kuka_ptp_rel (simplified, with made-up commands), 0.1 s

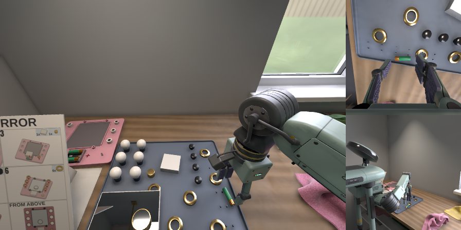R joints 110 105 -57 135 -55 100 -69, 447 -162 68, 1 1 -100, 98 21 1, 60. Torso joints 496. Base. Camera 244 0 444, 83 0 -56, 0 -100 0

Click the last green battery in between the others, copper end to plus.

PTP_REL {A1 0.28, A2 0.07, A3 -0.08, A4 0.06, A5 -0.02, A6 -0.14, A7 -0.25}
